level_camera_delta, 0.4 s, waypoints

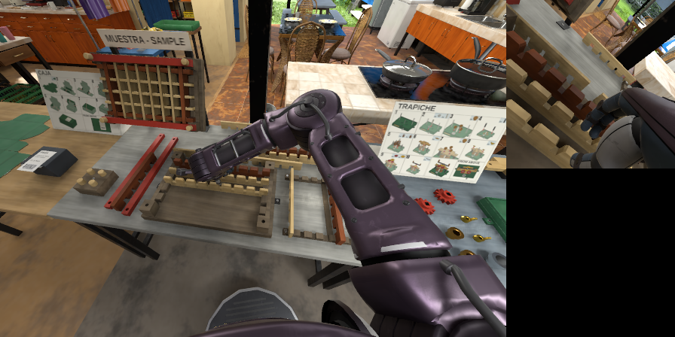R -111 494 375, 1 100 0, 16 0 99, 26, tips 13 20 105, 20 58 106, 5 59 105, -8 34 56, -18 32 50. Base. Camera 607, 0 76 65, 100 0 0

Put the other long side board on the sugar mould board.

R627502576499499500501t500499500i500501500m500500500r500500500l500500500
